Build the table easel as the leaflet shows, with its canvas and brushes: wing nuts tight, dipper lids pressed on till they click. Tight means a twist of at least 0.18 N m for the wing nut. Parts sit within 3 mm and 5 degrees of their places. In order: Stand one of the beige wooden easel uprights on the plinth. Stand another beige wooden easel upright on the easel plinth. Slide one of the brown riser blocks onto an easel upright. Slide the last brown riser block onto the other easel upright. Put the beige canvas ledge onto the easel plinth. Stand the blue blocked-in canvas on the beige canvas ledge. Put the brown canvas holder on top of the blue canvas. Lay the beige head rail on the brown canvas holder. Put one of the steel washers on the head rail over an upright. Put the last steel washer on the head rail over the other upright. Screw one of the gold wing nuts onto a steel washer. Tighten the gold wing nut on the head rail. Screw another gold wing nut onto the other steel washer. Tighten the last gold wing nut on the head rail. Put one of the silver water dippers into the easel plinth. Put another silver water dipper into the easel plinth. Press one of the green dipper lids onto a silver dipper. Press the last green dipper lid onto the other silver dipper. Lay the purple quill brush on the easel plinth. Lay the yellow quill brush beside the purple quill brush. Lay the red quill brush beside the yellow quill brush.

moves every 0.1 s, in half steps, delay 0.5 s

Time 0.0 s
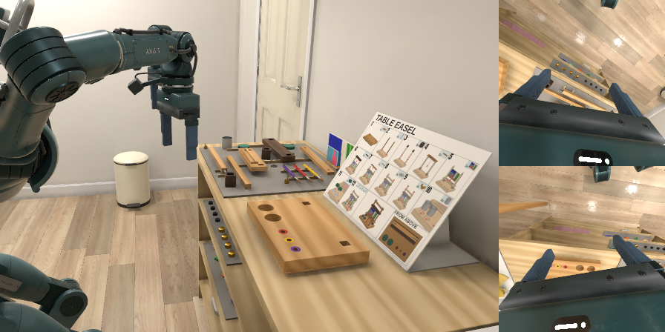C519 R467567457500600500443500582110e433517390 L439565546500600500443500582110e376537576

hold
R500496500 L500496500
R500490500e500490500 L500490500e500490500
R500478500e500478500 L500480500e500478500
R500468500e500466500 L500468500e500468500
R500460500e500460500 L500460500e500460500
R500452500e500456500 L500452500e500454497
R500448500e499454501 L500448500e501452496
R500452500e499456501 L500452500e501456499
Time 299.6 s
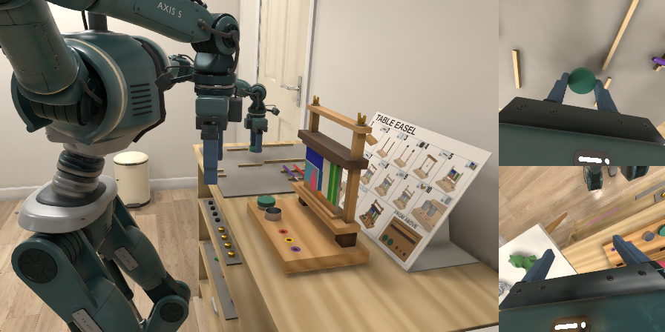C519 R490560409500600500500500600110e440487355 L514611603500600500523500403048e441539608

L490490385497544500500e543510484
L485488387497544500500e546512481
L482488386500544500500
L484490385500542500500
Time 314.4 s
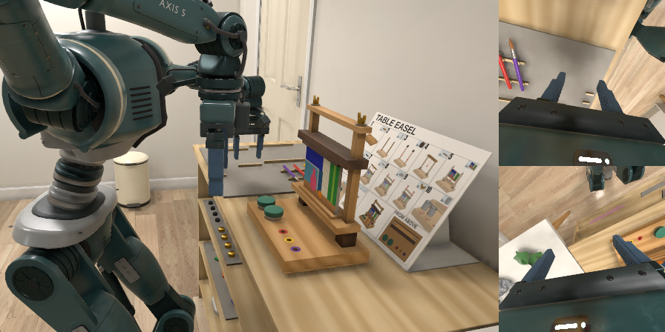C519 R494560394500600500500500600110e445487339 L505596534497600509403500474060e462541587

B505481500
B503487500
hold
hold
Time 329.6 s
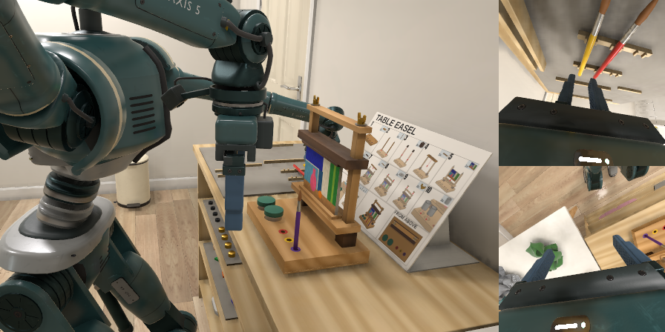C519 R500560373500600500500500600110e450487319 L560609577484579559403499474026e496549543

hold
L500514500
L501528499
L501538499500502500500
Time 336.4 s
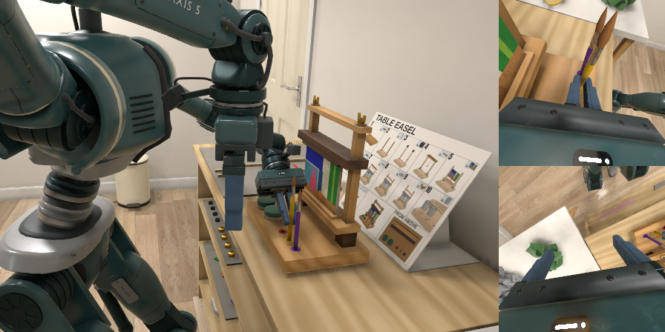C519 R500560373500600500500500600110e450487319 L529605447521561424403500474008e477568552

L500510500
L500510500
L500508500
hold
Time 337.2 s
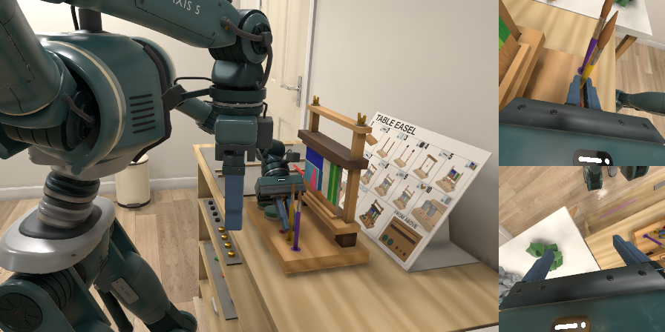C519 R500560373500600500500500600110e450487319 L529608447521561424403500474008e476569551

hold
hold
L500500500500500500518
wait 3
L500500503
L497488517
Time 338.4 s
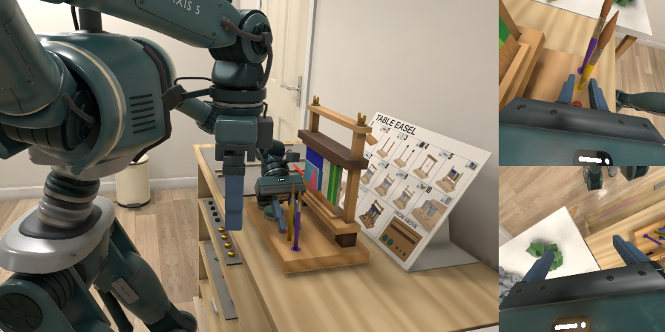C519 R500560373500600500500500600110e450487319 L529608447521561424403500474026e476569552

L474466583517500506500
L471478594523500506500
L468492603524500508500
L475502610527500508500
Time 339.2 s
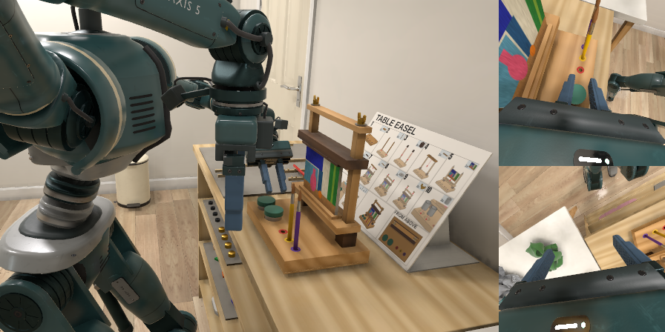C519 R500560373500600500500500600110e450487319 L520595480518574435404500473026e459549568

L528516601537500509500
L533514593537500512500
L538512591538500511500
L541510589537500509500
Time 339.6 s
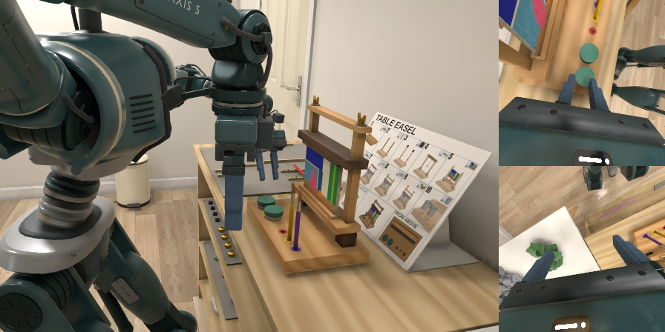C519 R500560373500600500500500600110e450487319 L520598504512589455403500474026e452542571

L541508586537500509500e541508485
L542508584538500511500
L544506583538500511500
L544506583537500509500
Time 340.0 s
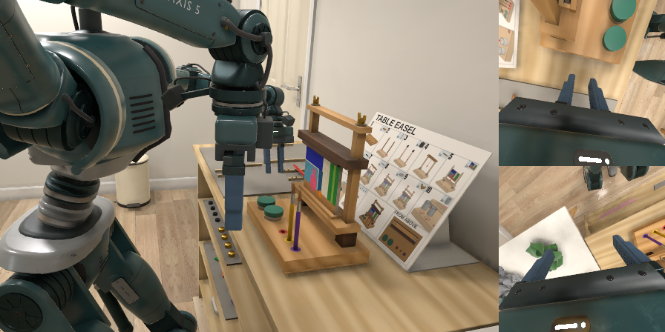C519 R500560373500600500500500600110e450487319 L527601524505598480403500474026e457543570

L544506580538500508500
L542506579538500508500
L542508576537500509500
L541508572537500509500
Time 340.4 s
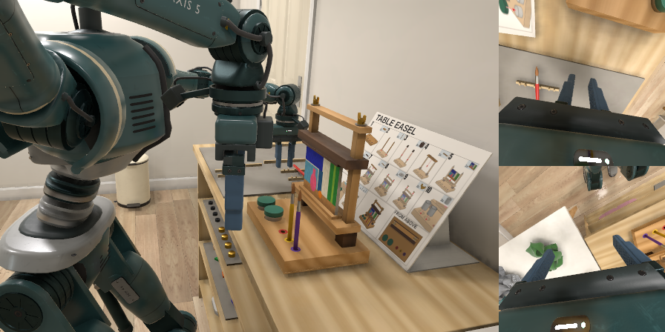C519 R500560373500600500500500600110e450487319 L535602540499600503403499474026e466545567

L538510566539500509500
L531514559538500508500
L526518550535502508500
L519518534528502506500
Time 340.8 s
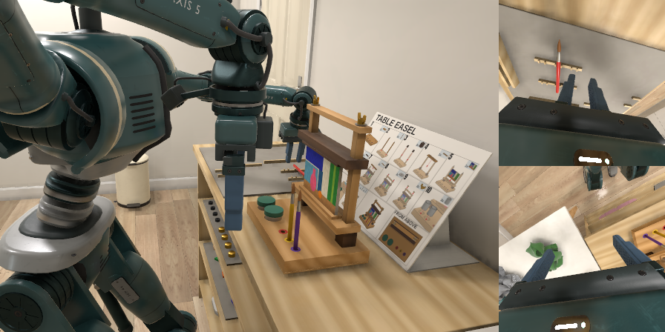C519 R500560373500600500500500600110e450487319 L544603557492596528403499474026e476547561

L511518517518502505500
L504514504510502502500
hold
hold
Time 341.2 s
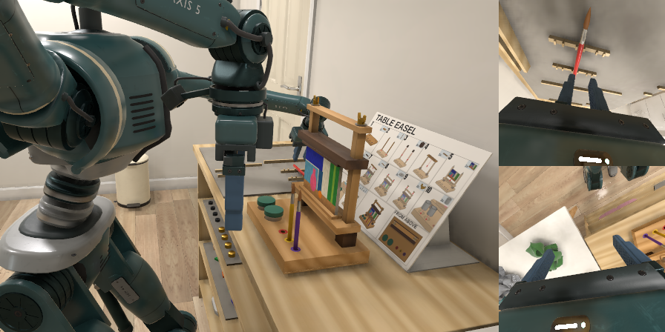C519 R500560373500600500500500600110e450487319 L550606570485584552403499474026e485549554

hold
hold
hold
L500516500
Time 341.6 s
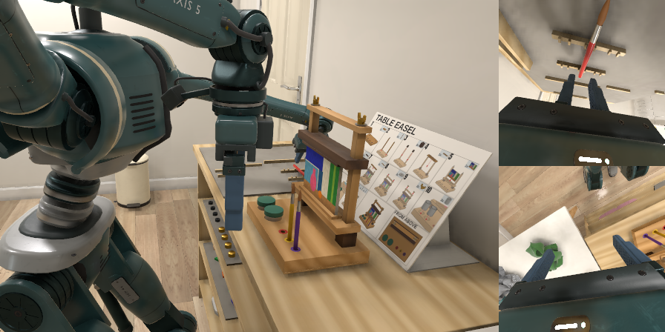C519 R500560373500600500500500600110e450487319 L552609572484579559403500475026e488550551

L500530500500498500500
L500540500
L499540501
L500532500
L500522500
hold
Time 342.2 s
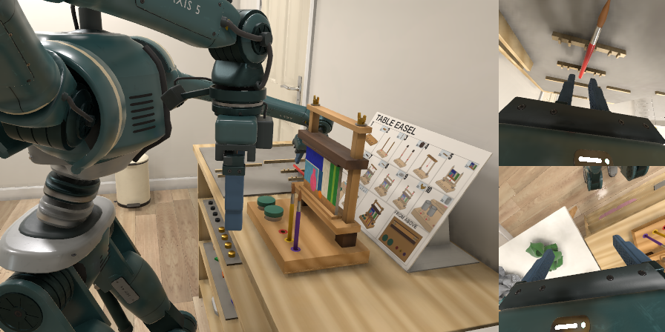C519 R500560373500600500500500600110e450487319 L552611572484579559403500475026e488552550

L500504500
hold
hold
L500500500500500500474
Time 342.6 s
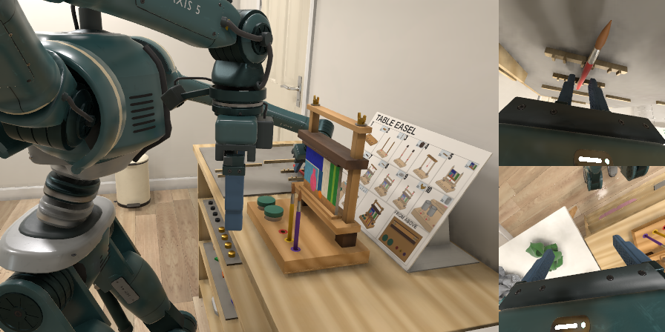C519 R500560373500600500500500600110e450487319 L552618572484579559403500474026e489555548

hold
hold
hold
hold
hold
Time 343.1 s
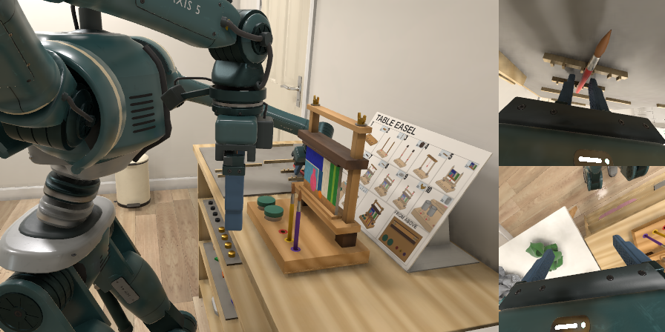C519 R500560373500600500500500600110e450487319 L552619572484579559403500474026e489555548

L500496500
L500482500
L499466499497500500500
L495460489486500497500
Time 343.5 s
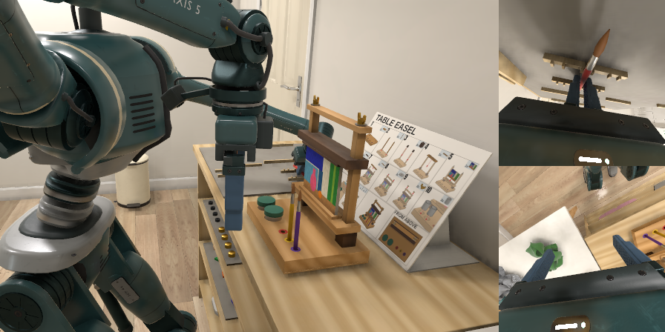C519 R500560373500600500500500600110e450487319 L552619572484579559403500474009e489555548

L491460476473500492500
L481460460466500491500
L473464443463500491500
L465470429463500491500
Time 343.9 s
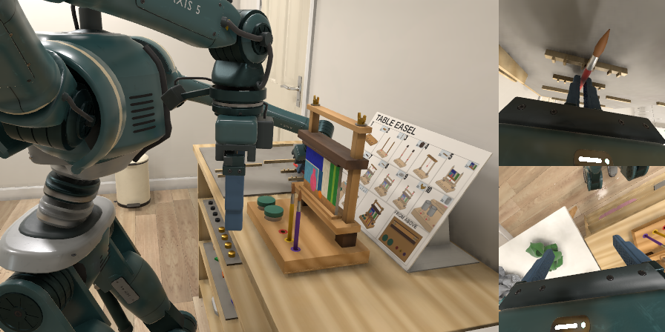C519 R500560373500600500500500600110e450487319 L552616572484579559403500474008e488553550

L458472421463500491500
L452474413462500492500
L451474406463500494500
L450474401465498492500
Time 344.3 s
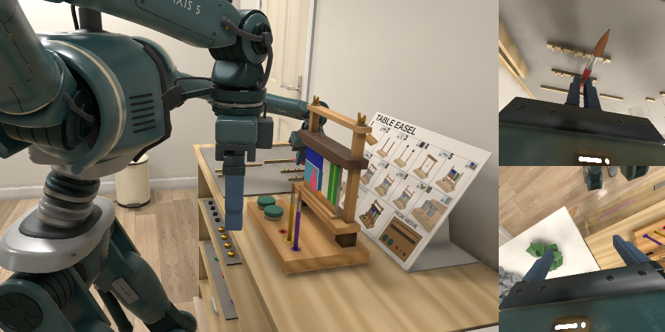C519 R500560373500600500500500600110e450487319 L547606562491593537403501474008e480549558

L451472400463498491500
L451470400462500492500
L451466400465500492500
L453464399466500494500
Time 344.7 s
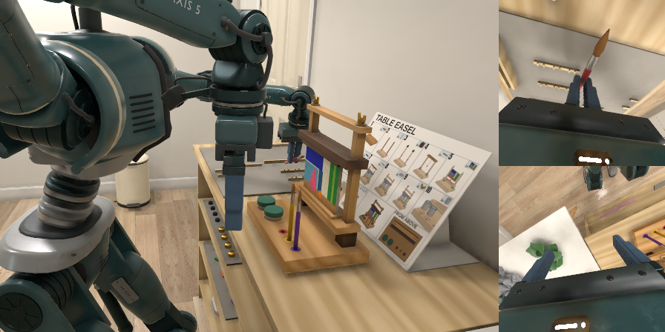C519 R500560373500600500500500600110e450487319 L537600543497599511403500475008e470546565

L455466399466500494500
L461468396468500492500
L468472392468500492500
L481480385465500492500
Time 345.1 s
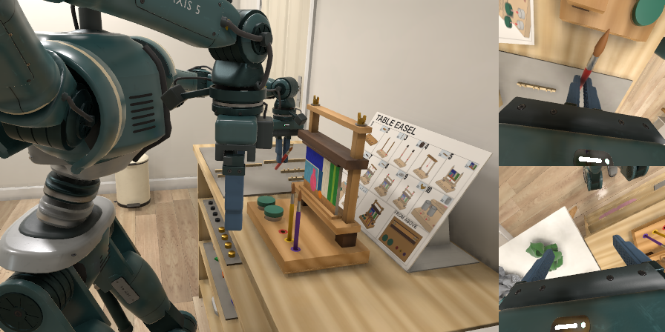C519 R500560373500600500500500600110e450487319 L528594524504599489403501474008e461543569

L494486384466500491500e524514491
L508496384468500492500e539528482
L519504387468500492500
L526516389468500492500
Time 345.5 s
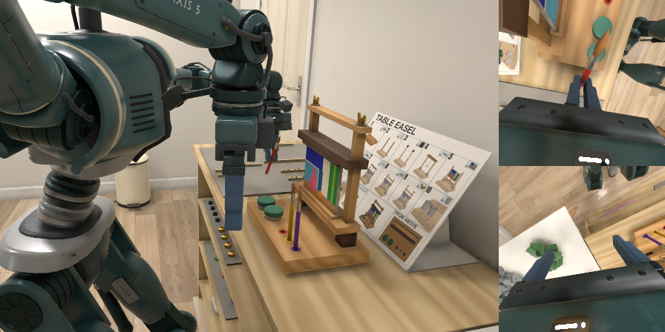C519 R500560373500600500500500600110e450487319 L519587502509594467403500475008e458542570

L532524395469498491500
L527534413469498491500
L520542434469500491500
L512542461476500492500
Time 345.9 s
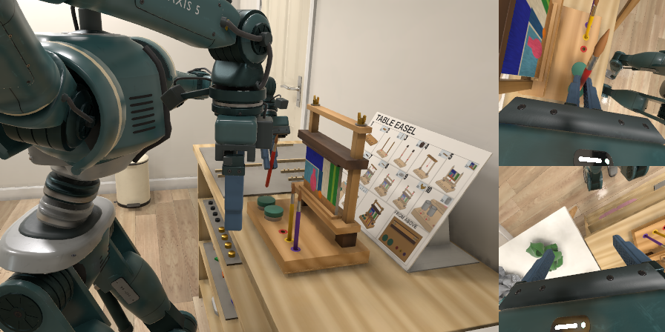C519 R500560373500600500500500600110e450487319 L520585478514583445403500475008e465549566

L506538483485498495500
L503524497
hold
hold
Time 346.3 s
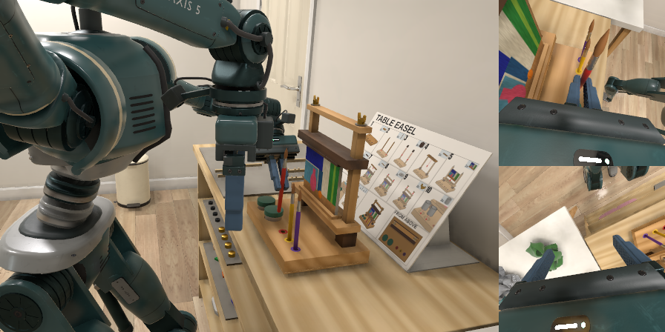C519 R500560373500600500500500600110e450487319 L525592459519567428403500474008e471560559

L500500500
L501500499
L501504499
L503508500
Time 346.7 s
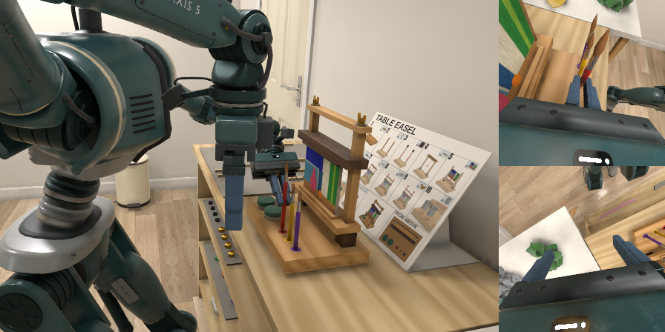C519 R500560373500600500500500600110e450487319 L526597457521562424404500474008e469563559

L503510500
L501510499
L500512500
L500512500
L500512500
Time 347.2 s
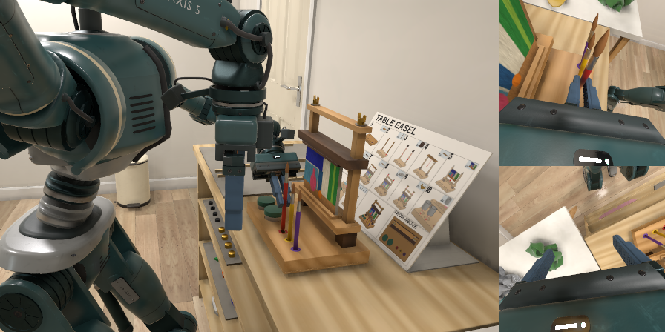C519 R500560373500600500500500600110e450487319 L527598457521562424404500474008e470564558

L500510500
L500510500
L500510500
L500512500
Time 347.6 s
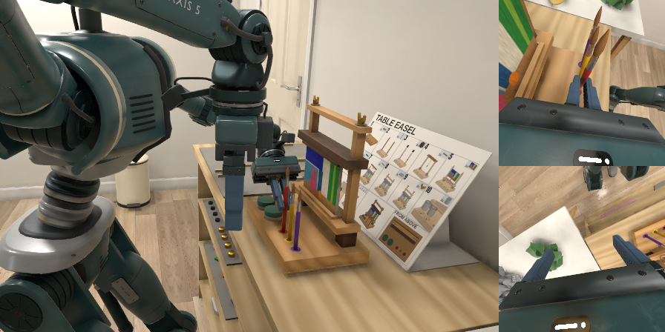C519 R500560373500600500500500600110e450487319 L527600457521562424404500474008e469565558

L500512500
L500510500
L499510501
L499512501
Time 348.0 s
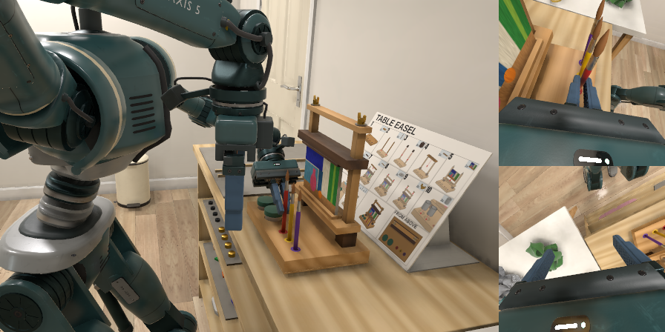C519 R500560373500600500500500600110e450487319 L527602457521562424404500474008e469566558

L500512500
hold
hold
L500500500
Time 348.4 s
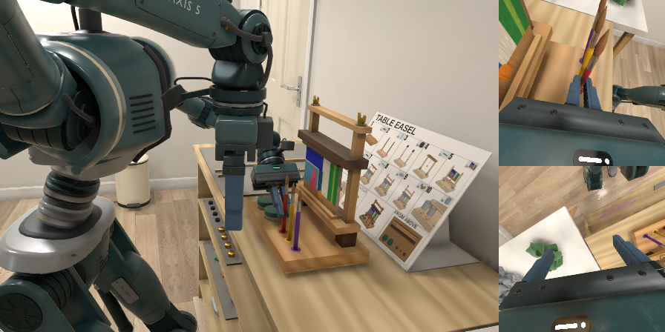C519 R500560373500600500500500600110e450487319 L527605457521562424404500474008e469566557

hold
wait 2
L500500500500500500523
hold
hold
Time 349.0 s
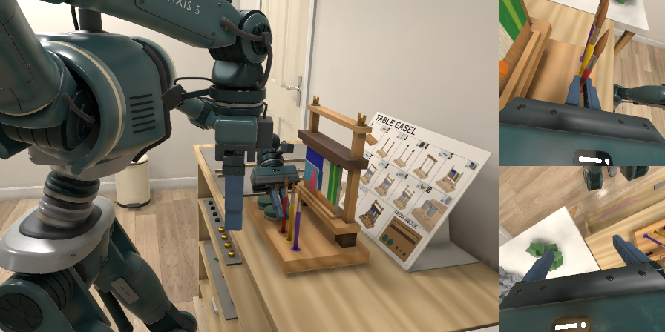C519 R500560373500600500500500600110e450487319 L527606457521562424404500474008e469567557

hold
hold
hold
L498494507
L494482525
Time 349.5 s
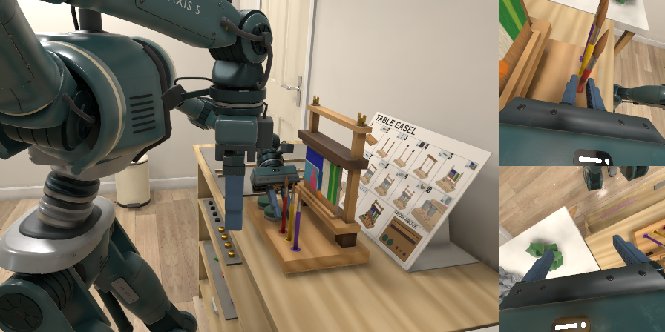C519 R500560373500600500500500600110e450487319 L527606457521562424404500474027e469567557

L489468544
L483458555
L483452552
L485454531
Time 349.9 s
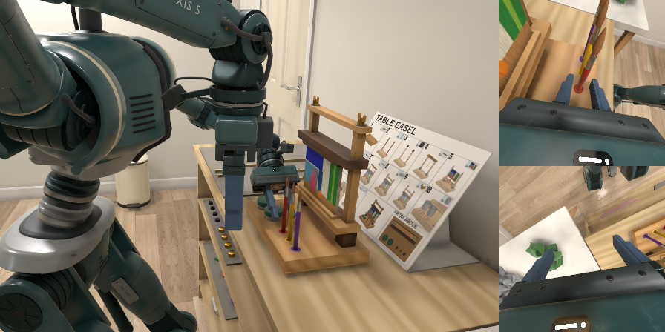C519 R500560373500600500500500600110e450487319 L526605458521562424404500473031e468566558

L484452507
L475440485
L467434477
L466436480
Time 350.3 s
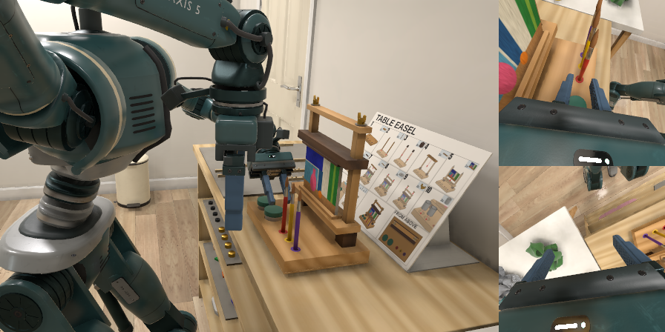C519 R500560373500600500500500600110e450487319 L524597468521562424404500473031e461558565

L465438492
L463426508
L462422515
L470438512
